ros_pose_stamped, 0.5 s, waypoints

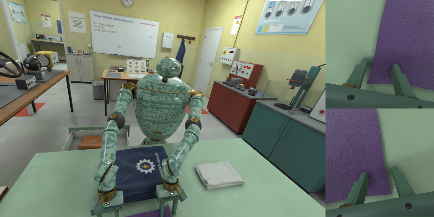R 763 -197 796, 40 13 -91, 21 -98 -4, 46. L 705 35 796, 32 3 -95, 22 -98 4, 46. Base. Camera 1082 -90 1459, -91 10 -41, 5 99 13
right_pose: {position: {x: 0.7631, y: -0.1975, z: 0.7965}, orientation: {x: -0.972, y: -0.097, z: -0.208, w: 0.044}}
right_gripper: {position: 0.0461}
left_pose: {position: {x: 0.7048, y: 0.0349, z: 0.7960}, orientation: {x: 0.981, y: 0.111, z: 0.162, w: 0.003}}
left_gripper: {position: 0.0460}
base: {forward: 0.0000, left: 0.0000, turn_left: 0.000}

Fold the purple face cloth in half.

right_pose: {position: {x: 0.7632, y: -0.1945, z: 0.7918}, orientation: {x: -0.972, y: -0.097, z: -0.208, w: 0.044}}
right_gripper: {position: 0.0340}
left_pose: {position: {x: 0.7055, y: 0.0327, z: 0.7903}, orientation: {x: 0.981, y: 0.111, z: 0.162, w: -0.001}}
left_gripper: {position: 0.0340}
base: {forward: 0.0001, left: -0.0002, turn_left: 0.000}
